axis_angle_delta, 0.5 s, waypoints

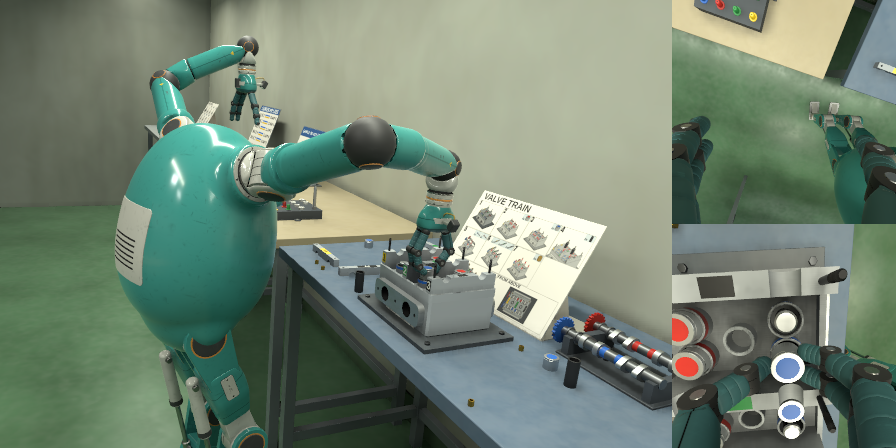R 297 -479 1005, -4 0 -100, -96 27 4, 22, tips 0 -19 145, 12 20 146, -12 21 146. L 337 429 1256, 0 0 -100, 0 -100 0, 126, tips 0 75 145, 12 -74 147, -12 -74 147. Base. Camera -670 -1289 1400, 62 74 -24, 78 -63 7

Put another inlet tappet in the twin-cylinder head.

right position: -0.2 0.1 -0.2; rotation: -0.01 -1.00 0.01 0.1; gripper: 0.7; thumb: 0.0 0.5 -0.2; index: 0.0 -0.4 -0.1; middle: 0.0 -0.5 -0.1
left position: 0.0 0.0 0.0
base: 0.0 0.0 0.0
